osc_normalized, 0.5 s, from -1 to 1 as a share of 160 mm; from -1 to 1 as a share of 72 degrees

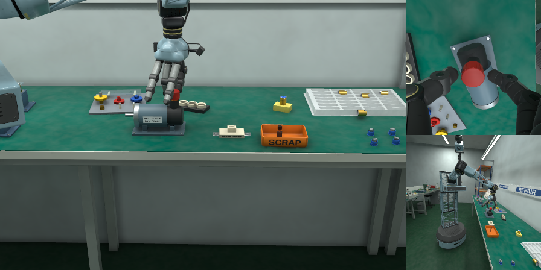R 709 323 138, -1 0 -100, -77 -64 0, 46, tips 0 -36 176, 30 122 160, 0 33 178, -30 125 157. Base. Camera 27 -1075 681, 45 79 -41, 87 -49 -1

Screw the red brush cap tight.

[0.001, 0.004, -0.002, 0.003, -0.002, 0.200, 0.77, 0.000, 0.063, 0.000, 0.000, -0.006, 0.005, 0.000, -0.059, 0.000, 0.000, -0.006, 0.004, 0.000, 0.000, 0.000]
